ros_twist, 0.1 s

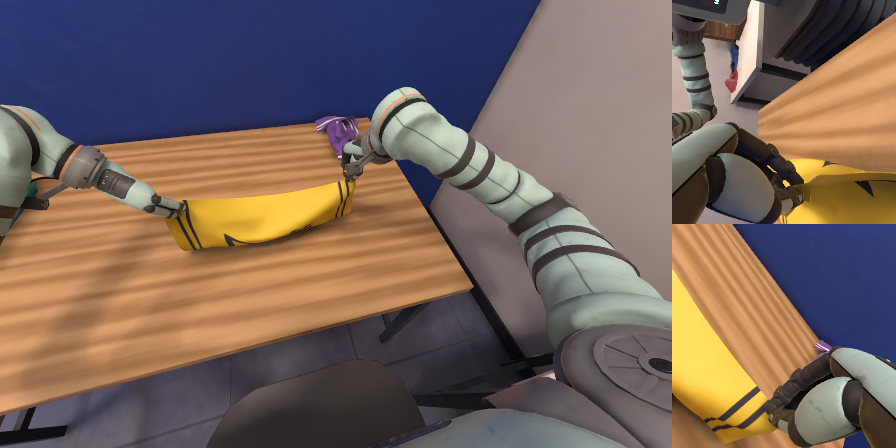R 507 -166 988, 0 0 -100, 98 18 0, 0, tips 12 42 101, 18 45 104, 4 47 104. L 503 189 986, 36 -29 -89, 64 77 0, 0, tips 13 -37 103, 19 -46 105, 3 -45 104. Base. Head -15 45. Camera 148 -21 1339, 57 -18 -80, -26 -97 4

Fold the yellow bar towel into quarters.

right_twist: {linear: {x: -0.098, y: -0.007, z: -0.083}, angular: {x: -0.04, y: 0.05, z: 0.04}}
right_gripper: {position: 0.000}
right_thumb: {thumb_x: 0.000, thumb_y: 0.000, thumb_z: 0.000}
right_index: {index_x: 0.000, index_y: 0.000, index_z: 0.000}
right_middle: {middle_x: 0.000, middle_y: 0.000, middle_z: 0.000}
left_twist: {linear: {x: -0.101, y: -0.011, z: -0.080}, angular: {x: 0.12, y: 0.07, z: -0.06}}
left_gripper: {position: 0.000}
left_thumb: {thumb_x: 0.000, thumb_y: 0.000, thumb_z: 0.000}
left_index: {index_x: 0.000, index_y: 0.000, index_z: 0.000}
left_middle: {middle_x: 0.000, middle_y: 0.000, middle_z: 0.000}
cmd_vel: {linear: {x: 0.000, y: 0.000}, angular: {z: 0.00}}
head: {pan: 0.00, tilt: 0.00}
